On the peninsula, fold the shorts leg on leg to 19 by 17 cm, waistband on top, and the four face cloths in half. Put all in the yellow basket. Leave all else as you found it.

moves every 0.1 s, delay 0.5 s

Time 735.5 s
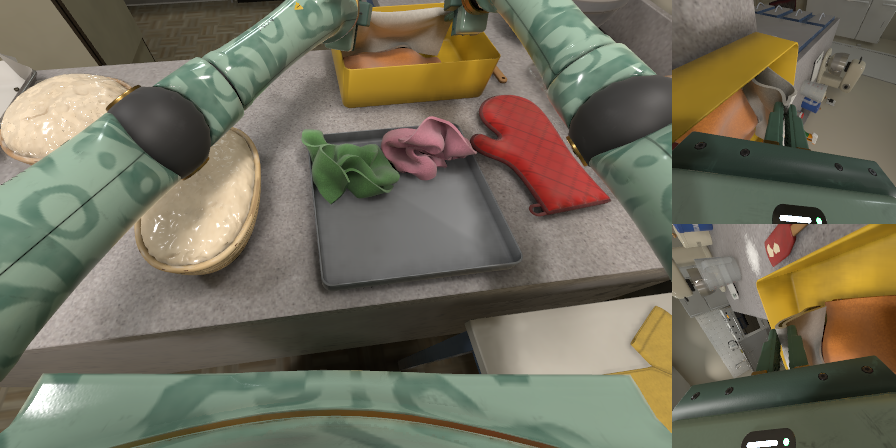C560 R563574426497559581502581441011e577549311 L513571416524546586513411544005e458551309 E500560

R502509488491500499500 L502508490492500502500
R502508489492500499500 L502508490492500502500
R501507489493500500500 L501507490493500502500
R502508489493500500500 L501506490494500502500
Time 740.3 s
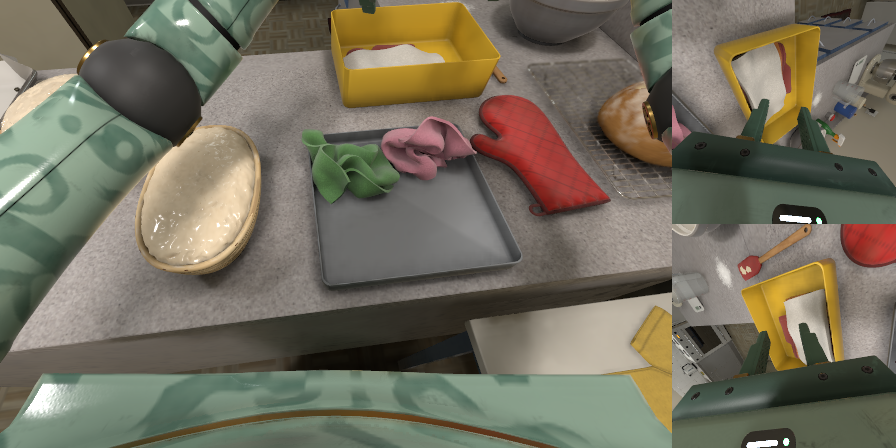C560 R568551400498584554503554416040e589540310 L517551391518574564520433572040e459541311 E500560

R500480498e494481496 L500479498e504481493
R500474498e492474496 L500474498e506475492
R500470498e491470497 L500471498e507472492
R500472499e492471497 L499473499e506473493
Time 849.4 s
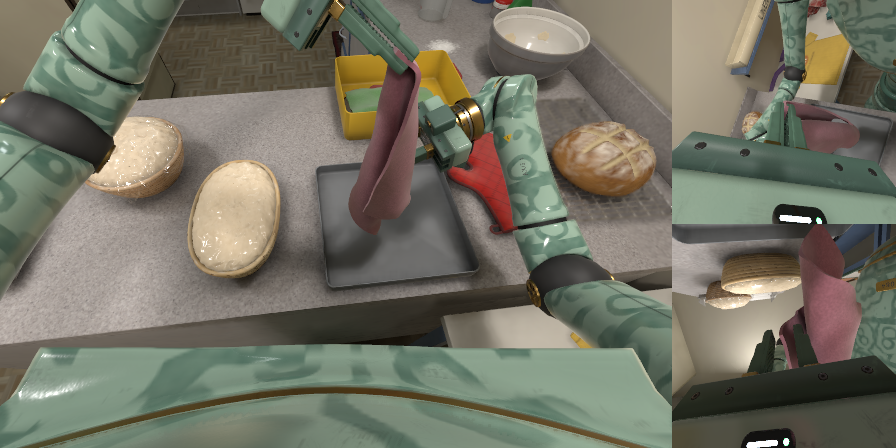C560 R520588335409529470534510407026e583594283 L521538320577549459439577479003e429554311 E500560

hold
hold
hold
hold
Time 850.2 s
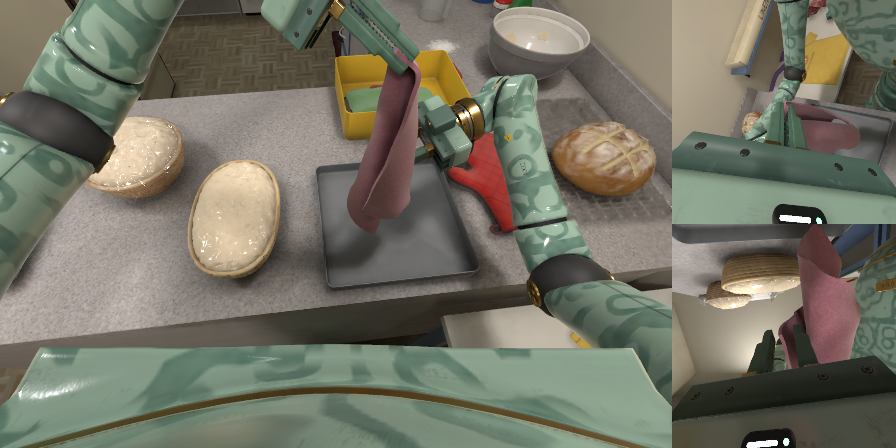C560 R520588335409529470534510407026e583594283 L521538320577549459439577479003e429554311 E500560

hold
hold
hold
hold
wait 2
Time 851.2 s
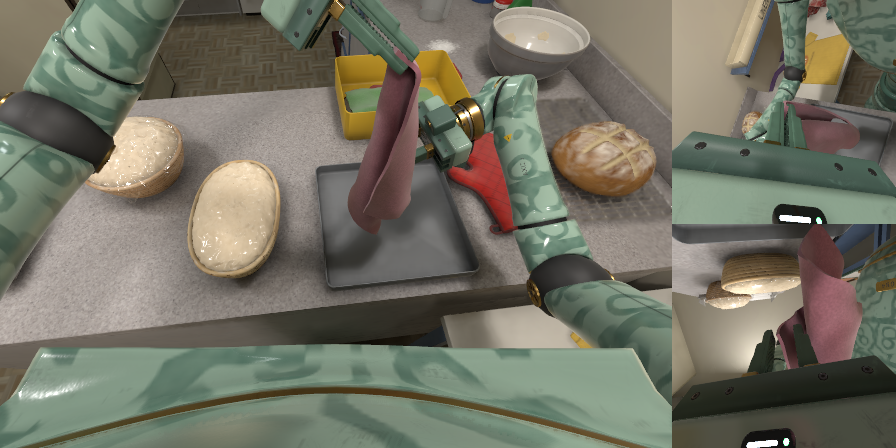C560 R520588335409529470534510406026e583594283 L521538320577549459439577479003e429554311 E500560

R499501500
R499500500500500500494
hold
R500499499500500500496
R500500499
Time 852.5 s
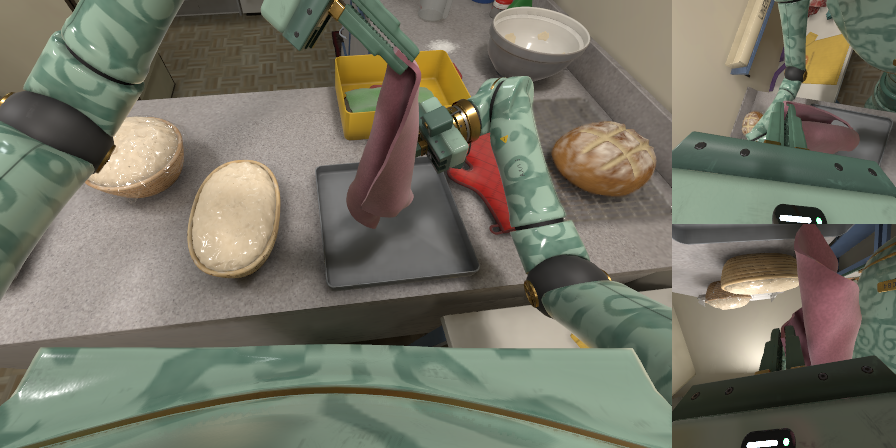C560 R519589335409529470534509407006e583595283 L521538320577549459439577479003e429554311 E500560

hold
hold
hold
hold
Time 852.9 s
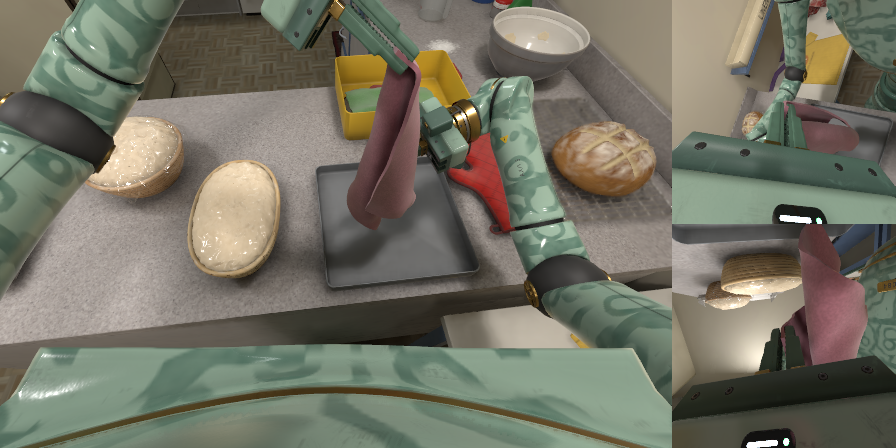C560 R519589335409529470534509407006e583595283 L521538320577549459439577479003e429554311 E500560

hold
hold
hold
hold
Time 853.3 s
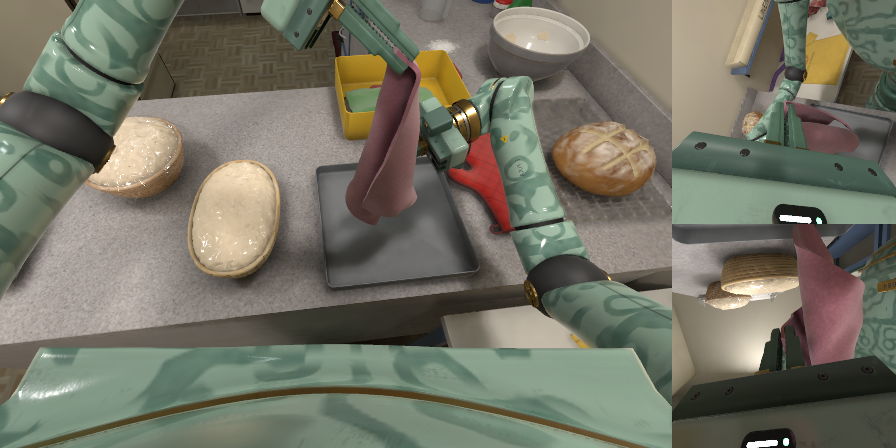C560 R519589335409529470534509407006e583595283 L521538320577549459439577479003e429554311 E500560

hold
hold
hold
hold
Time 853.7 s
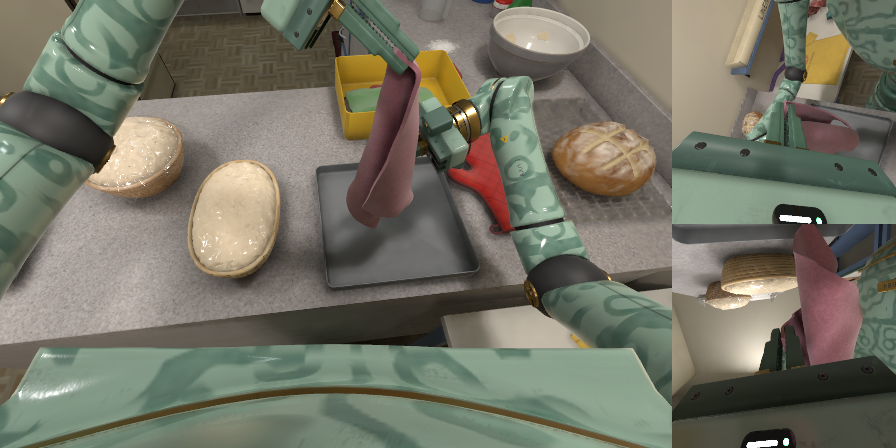C560 R519589335409529470534509407006e583595283 L521538320577549459439577479003e429554311 E500560

hold
hold
hold
hold
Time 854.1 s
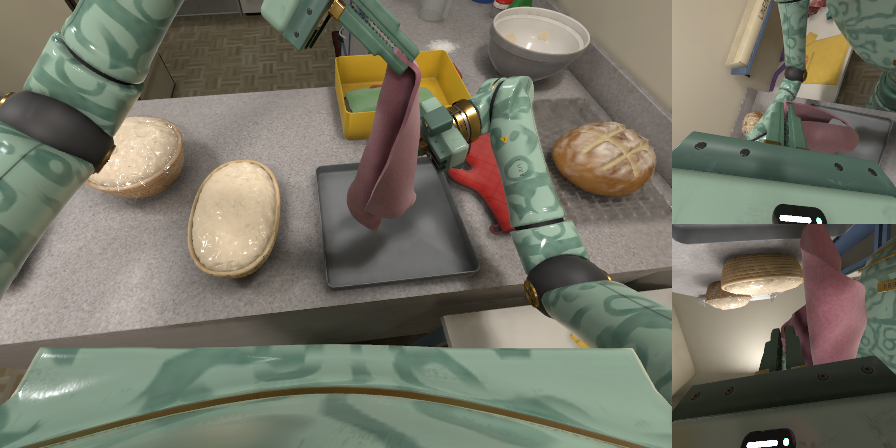C560 R519589335409529470534509407006e583595283 L521538320577549459439577479003e429554311 E500560

hold
hold
hold
hold
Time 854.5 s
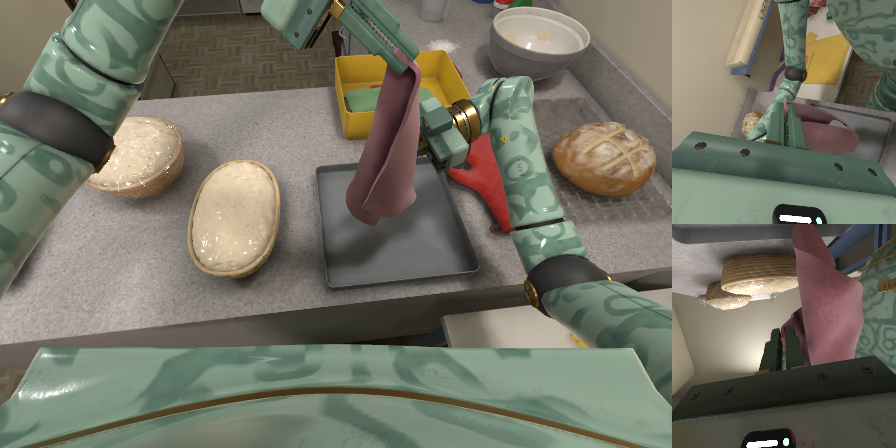C560 R519589335409529470534509407006e583595283 L521538320577549459439577479003e429554311 E500560

hold
hold
hold
hold
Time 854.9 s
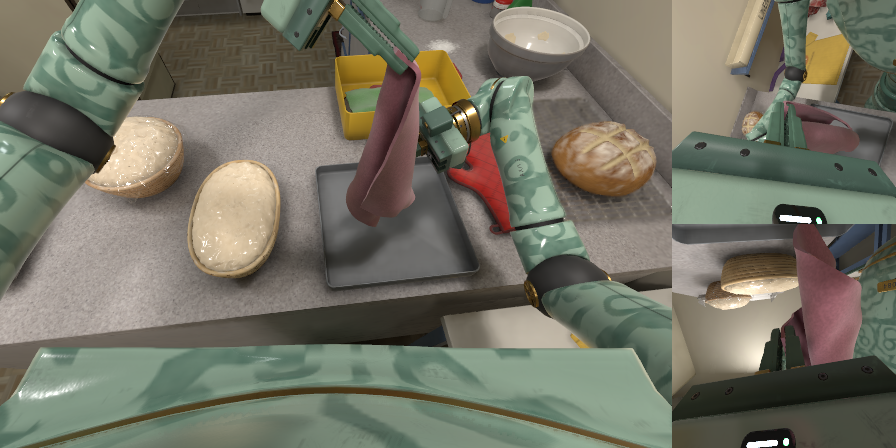C560 R519589335409529470534509407006e583595283 L521538320577549459439577479003e429554311 E500560

hold
hold
hold
hold
hold
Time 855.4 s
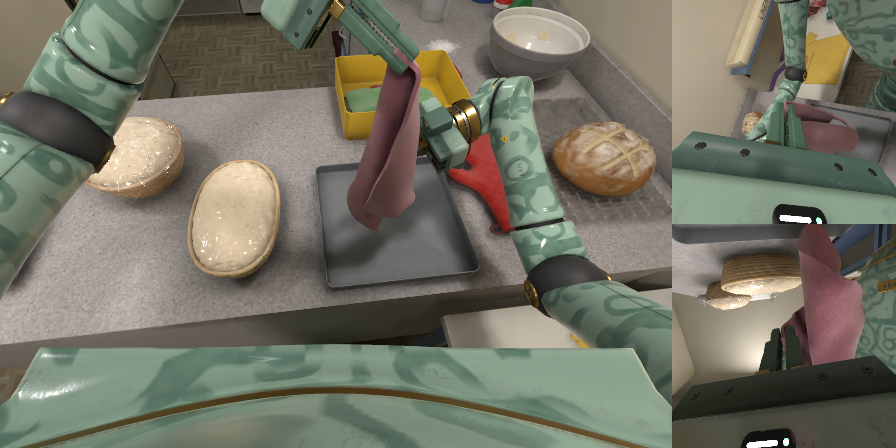C560 R519589335409529470534509407006e583595283 L521538320577549459439577479003e429554311 E500560

hold
hold
hold
hold
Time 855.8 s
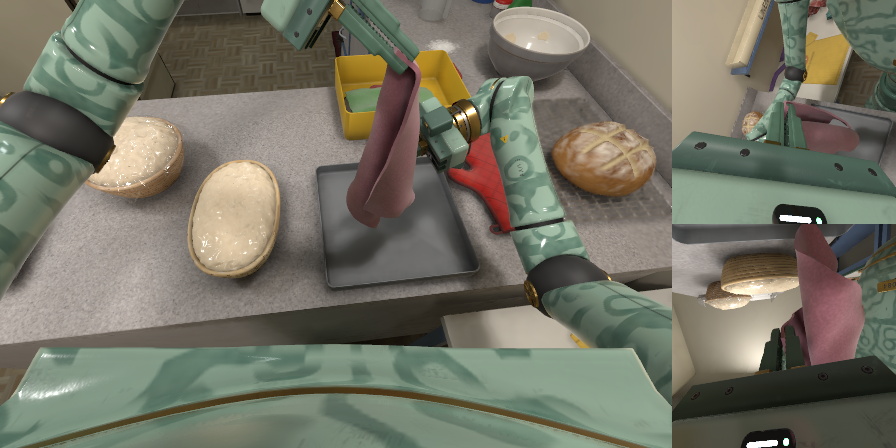C560 R519589335409529470534509407006e583595283 L521538320577549459439577479003e429554311 E500560

hold
hold
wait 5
R500499500500500500495
hold
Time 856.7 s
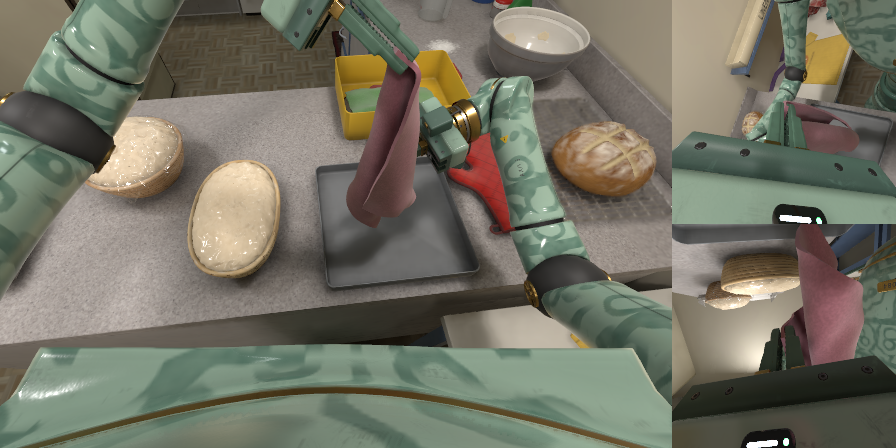C560 R519589335409529470534509407006e583595283 L521538320577549459439577479003e429554311 E500560

hold
hold
hold
hold
hold
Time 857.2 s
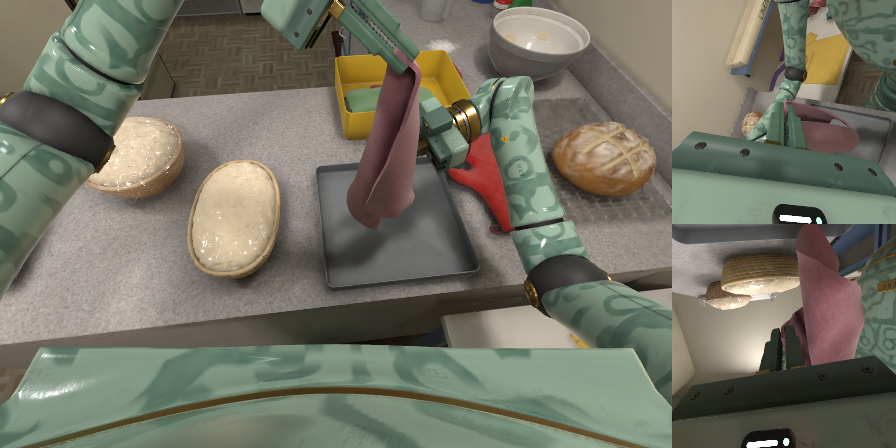C560 R519589335409529470534509406003e583595283 L521538320577549459439577479003e429554311 E500560

hold
hold
R501499500502502497500 L496500500505503502500
R502498501504504494500 L492500501510507503500
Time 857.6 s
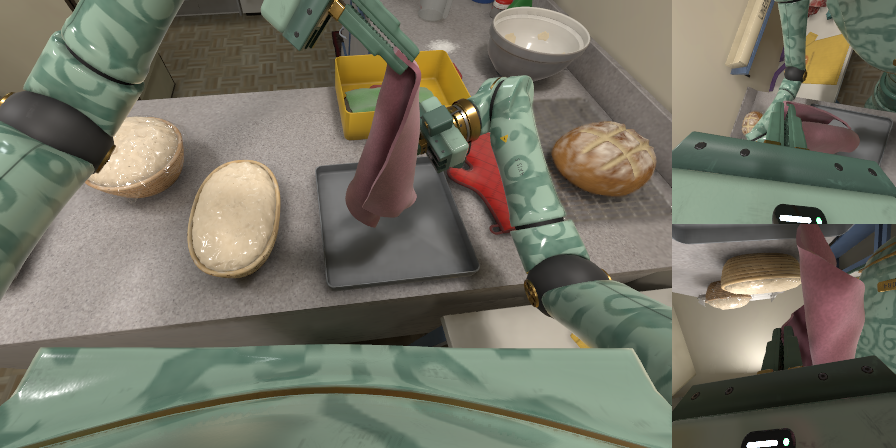C560 R519589335409529470534509407003e583595283 L521538320577549459439577479003e429554311 E500560

R504496501505505492500 L489500502512509504500
R504496501504505492500 L488501502512510505500
R504496502504504493500 L487500502513510505500
R504495502504504493500 L486500503513510505500
R505494502504505493500 L486500503512509505500e500487502
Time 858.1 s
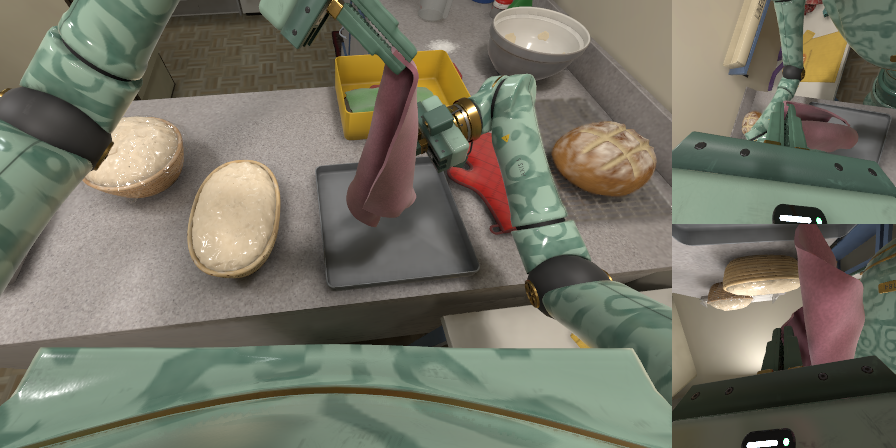C560 R520588335410532472533510406003e583595283 L520538320574553459437576484003e429553311 E500560

R505493501504505493500 L486500503512509505500
R505493502505505492500 L486500503513510505500
R505493502505505492500 L485500503513510504500
R505493502504505493500 L485501503513509504500
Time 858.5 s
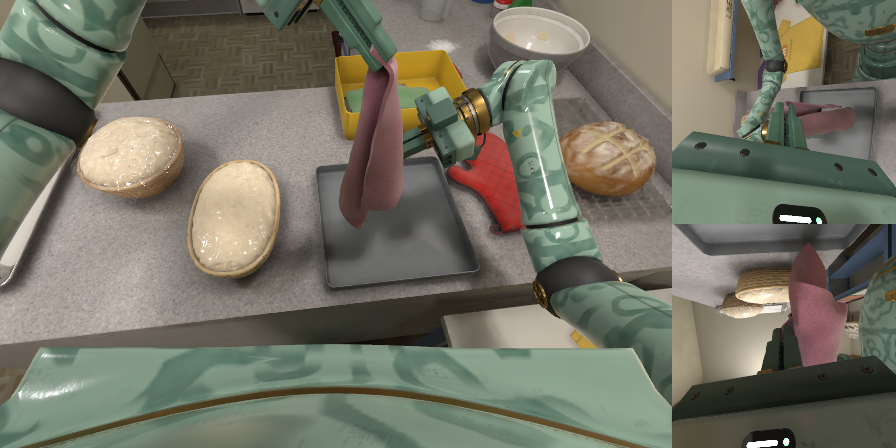C560 R521587336412544480528513405003e585594283 L514538321565565460432573507003e428546313 E500560

R504492501504504493500e503495504 L485501503512509505500
R504490501505504492500 L486501502512510505500
R504489501505505492500 L487501502513510505500
R505488500504505493500 L487501503513510505500
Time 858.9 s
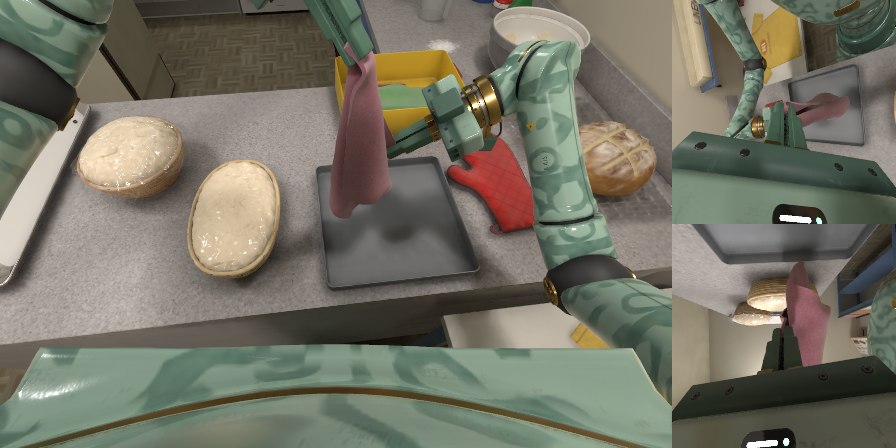C560 R523584337417554490522516404003e588593283 L508538322555576464430565529003e427540313 E500560

R505486499504505493500 L487501503512509505500
R505484498504504493500 L487501502512509505500e490487497
R505483498505504492500 L486501503513510505500e488485496
R505482498505504492500 L486500503513510504500e489486496
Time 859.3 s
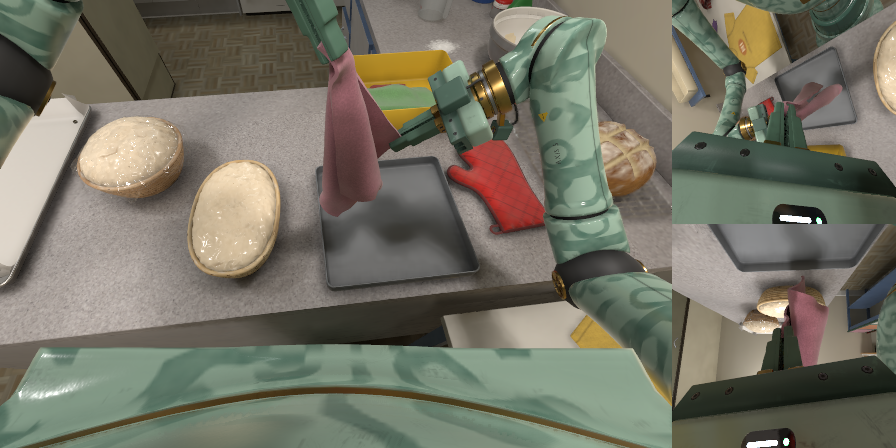C560 R525581338423564499518520404003e591590285 L502539324545585472431553549003e425536313 E500560

R505482498504505493500 L487500502512509504500e492490497
R505482497504505493500 L487500503512509505500e490491496
R505482497505504493500 L486500503513510505500e489488495
R504481498505504493500 L486500503513510505500e487489494
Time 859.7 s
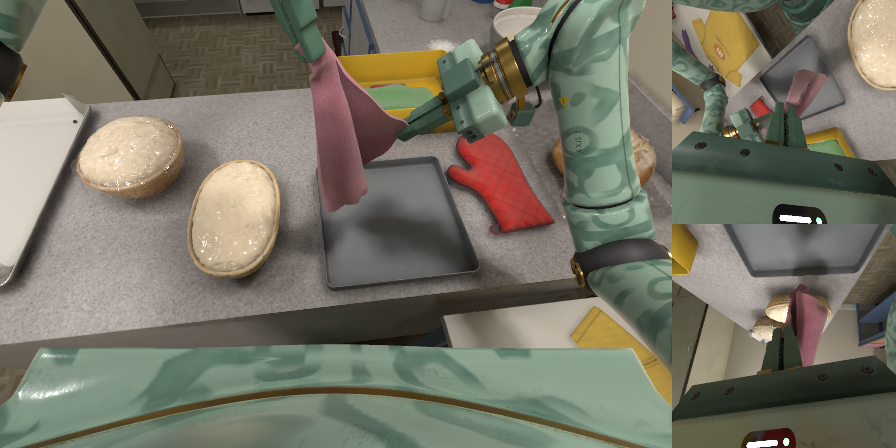C560 R527575337430571508514524404003e595585288 L497540325536592482436538567003e423531312 E500560

R502482498504505492500 L486500502512509505500e487491494
R501483499504505492500 L486501503512509505500
R500483499505504493500 L486501503513510505500
R497483498505504493500 L486501503513510505500e488500495
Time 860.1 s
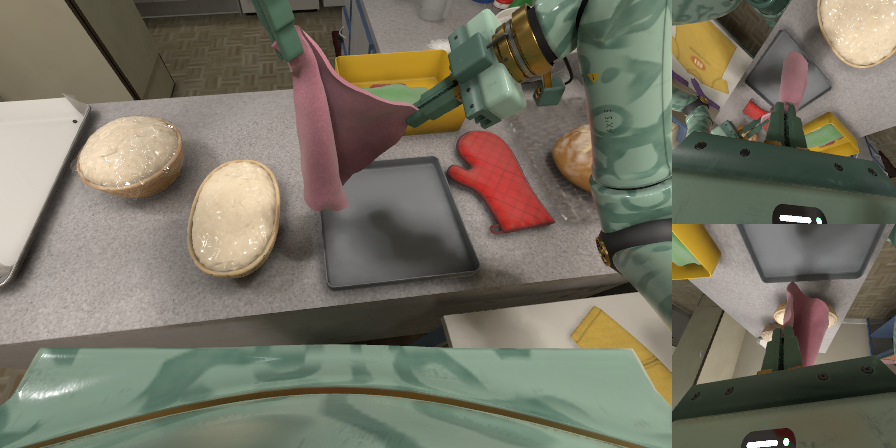C560 R530567337440578518510529405003e600578292 L491540327528596495444520580003e418526311 E500560

R494482498504505492500 L485500503513510505500e485497493
R492481498504505492500 L484500503512510505500
R491481497505505493500 L483501503512510505500
R491482497505504493500 L485502503513510504500
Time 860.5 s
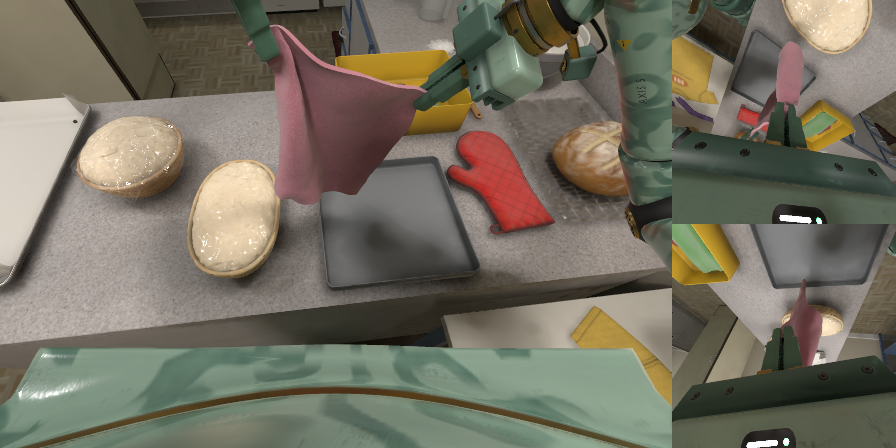C560 R531560336450583527508535406003e603568297 L485540328521597509455501589003e413523308 E500560

R491482497504504492500 L486501503513509504500
R491483498504504492500 L486501503513509505500e485505492
R491484498505505493500 L487501503513510505500
R492486498505505493500 L488500502513510505500
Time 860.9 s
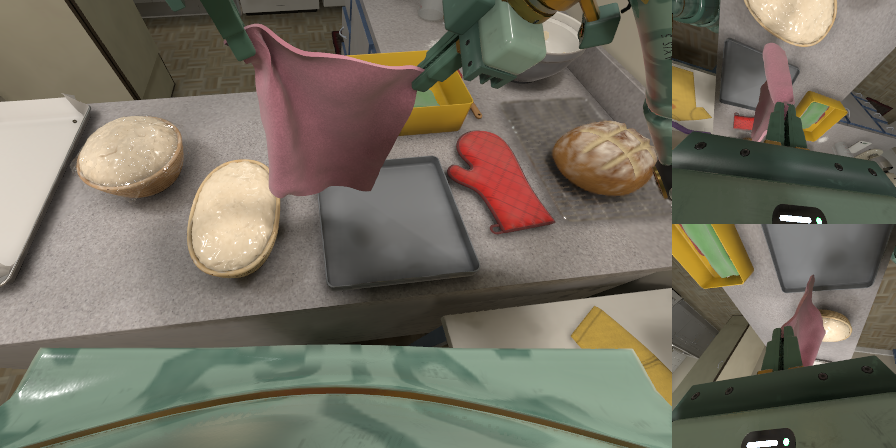C560 R528552336462586535505540408003e602555303 L479540329516596524470482593003e408523306 E500560

R494488498504504493500 L490500502511509504500
R497492499503503495500 L495500501507506503500
hold
L501499500
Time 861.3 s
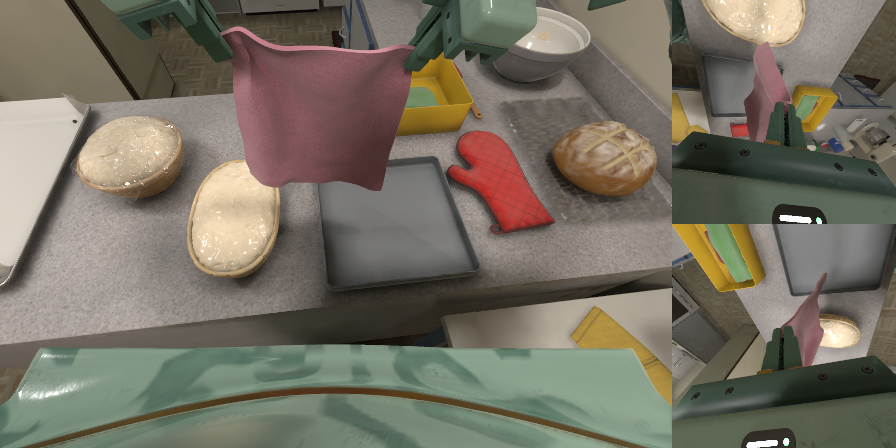C560 R524546335475587543504545411003e599540308 L472541331515591540484462591003e402526303 E500560

L501499500
hold
B500501500
L500500499501500500500 B499506501
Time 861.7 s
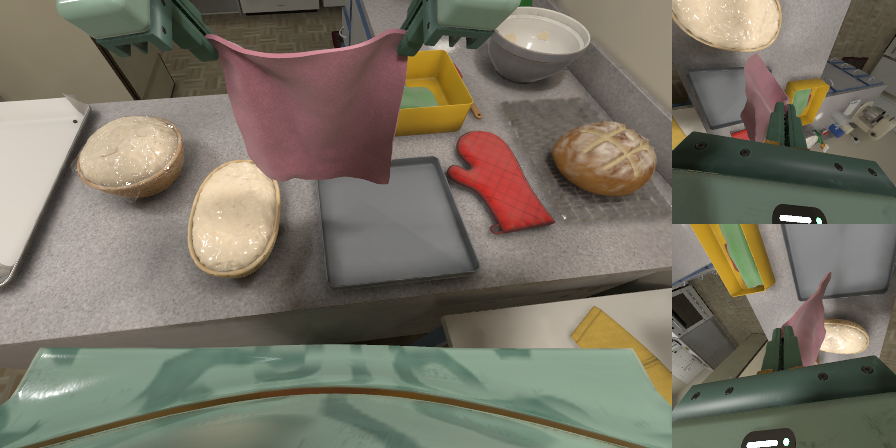C560 R522542334485586549503550413003e595529310 L469541332515585550496450587003e399531301 E500560

B498512502
L497499499 B497519503
B497524504
B496530505
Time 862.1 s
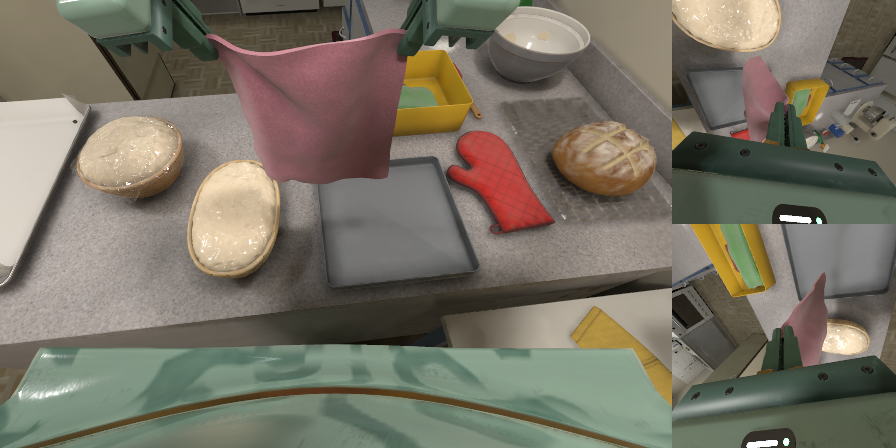C560 R522542334484586549503550413003e595528310 L469541332515586550496450587003e399530301 E500560

L500500500 B495535506
B494539507
B494543507
B494547508
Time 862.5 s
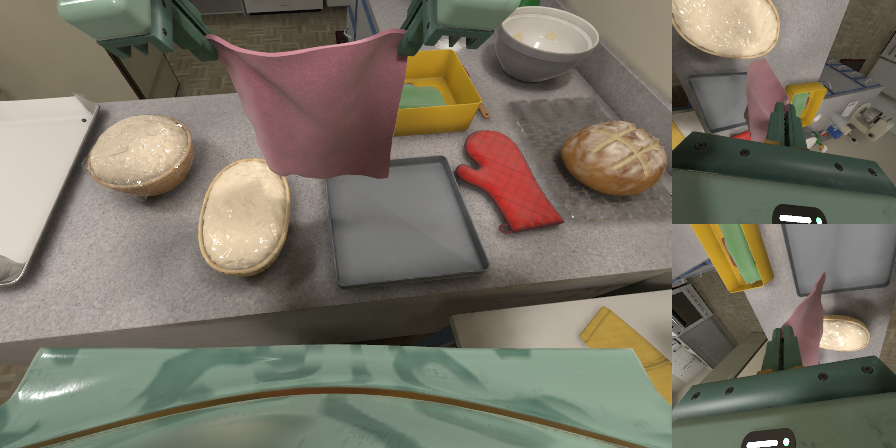C560 R522542334484586549503550413003e596529310 L469541332515585550496450586003e400531301 E500560

B493550509
B492552509
B492553509
B492554509
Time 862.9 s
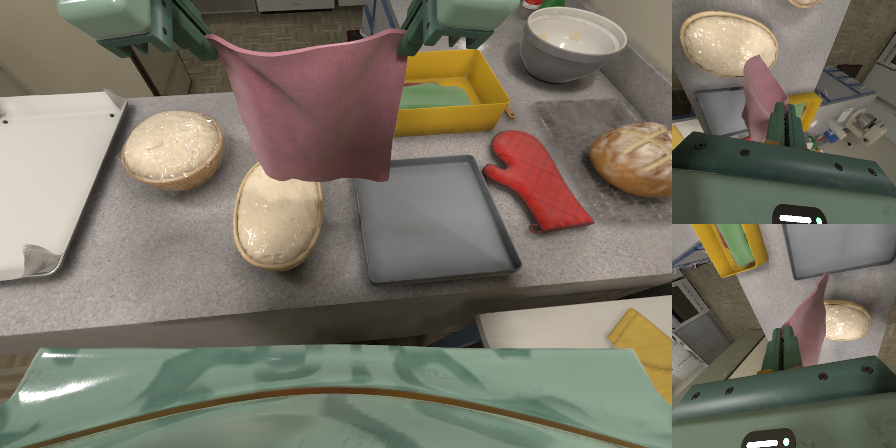C560 R522542334484586549503550413003e597529310 L469541332515585550496450586003e401531302 E500560

B492555509
B492553509
B493551509
B493550508
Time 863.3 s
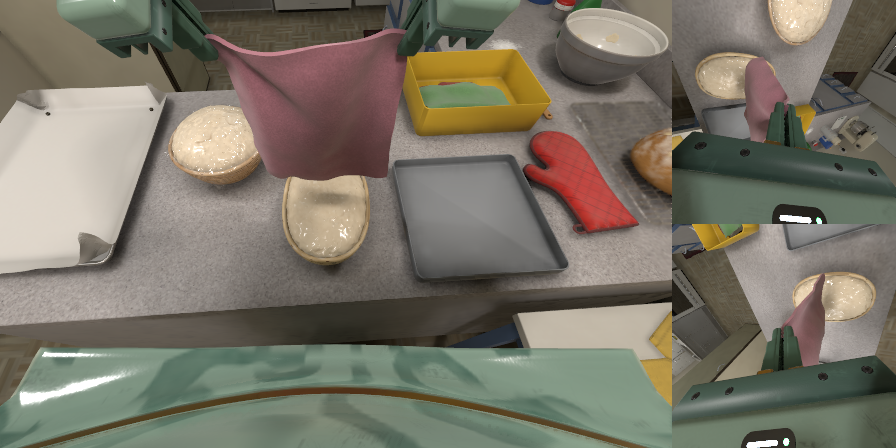C560 R522542334484586549503550413003e598529310 L469541332515585550496450586003e402531302 E500560

B493547508
B494543508
B495539507
B495536506
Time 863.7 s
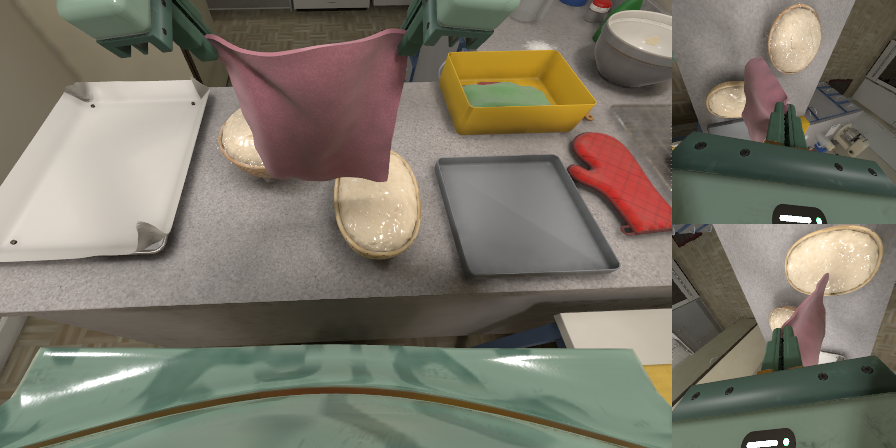C560 R522542334485586549503550413003e598529310 L469541332515585550496450586003e402531302 E500560

B495530505
B496525504
B498519503
B499513502
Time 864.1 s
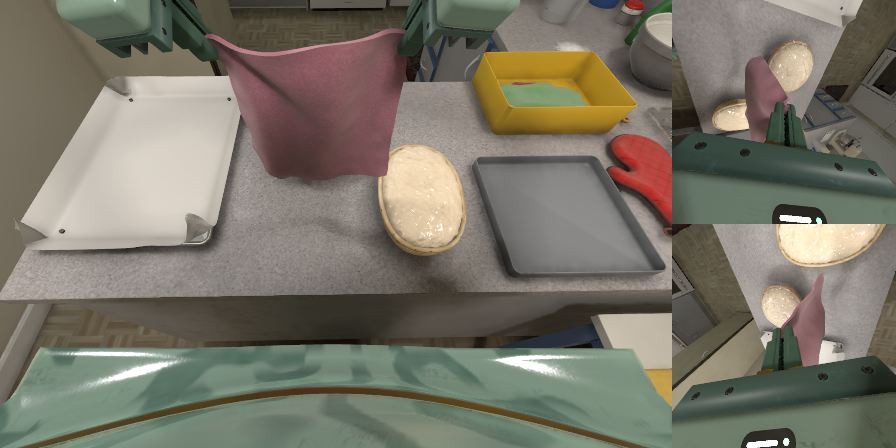C560 R522542334485586549503550413003e598529310 L469541332515585550496450586003e401531302 E500560

B499506501
hold
hold
hold
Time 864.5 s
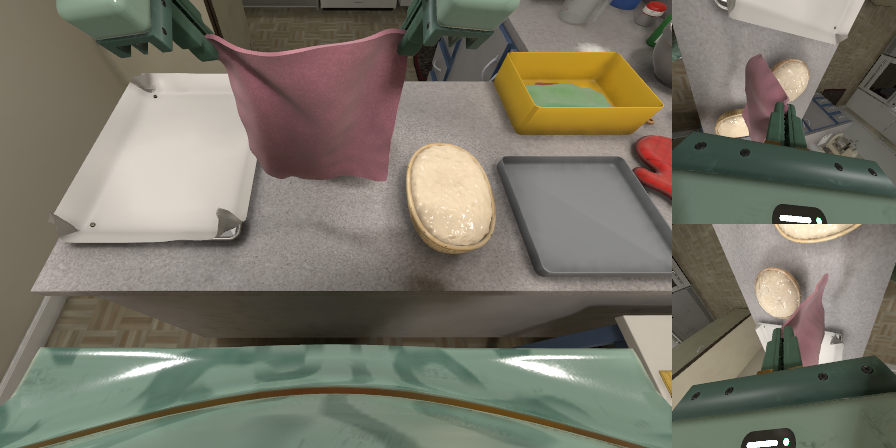C560 R522542334485586549503550413003e596529310 L469541332515585550496450586003e400531302 E500560

hold
hold
hold
hold
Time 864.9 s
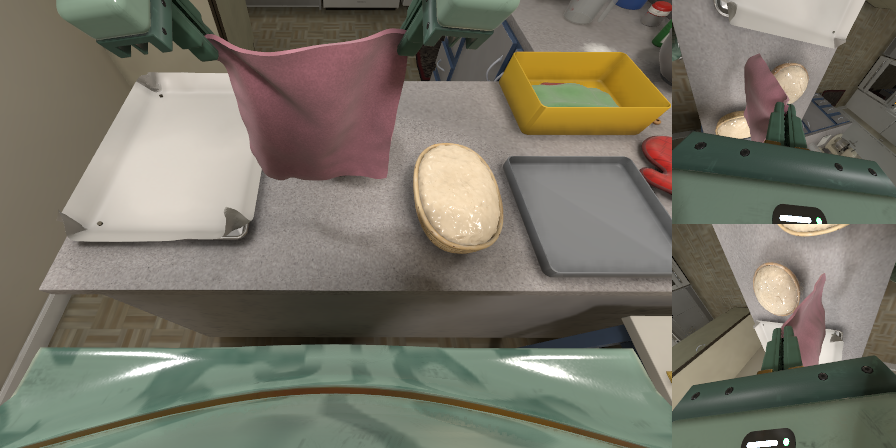C560 R522542334484586549503550413003e595529310 L469541332515585550496450586003e398531301 E500560

R501505495496500500500 L500505495496500501500
R501511491492500499500 L500511491492499501500
R501515488491500499500 L500515488491499501500
R501516487491499499500 L500516487491499501500
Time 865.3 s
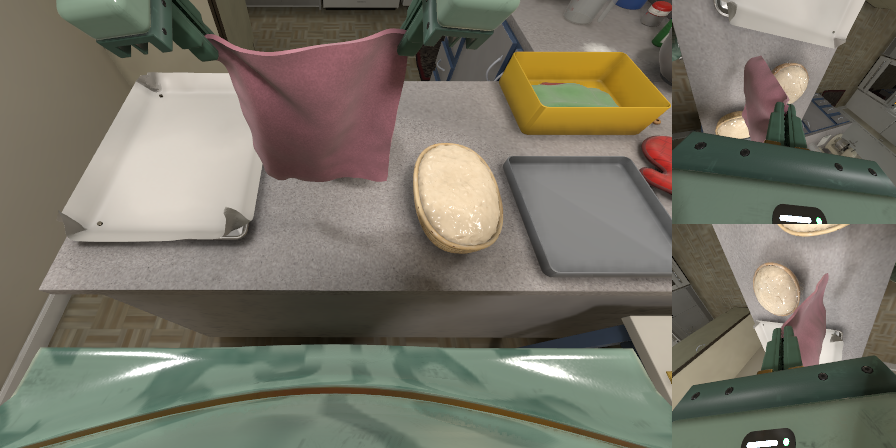C560 R522542334484586549503550413003e595529310 L469541332515585550496450586003e399531301 E500560

R502518485490499499500 L500518485490499501500
R502519485490500499500 L500519485490499501500
R502519485490500499500 L500519485490499501500
R502519484490500500500e502512499 L500519484490499502500
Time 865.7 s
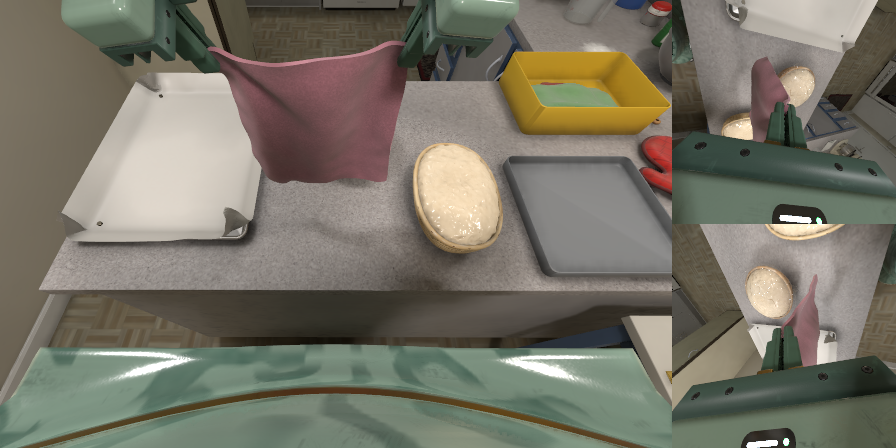C560 R523545332485589543503543410003e596529309 L469544329514589544496456590003e398530301 E500560

R502519484490500500500 L500519484490499502500
R502519485491500499500 L501519485490500501500e501511501
R501519485491500499500 L501520485491500501500
R501520485491500499500 L500520485491500502500
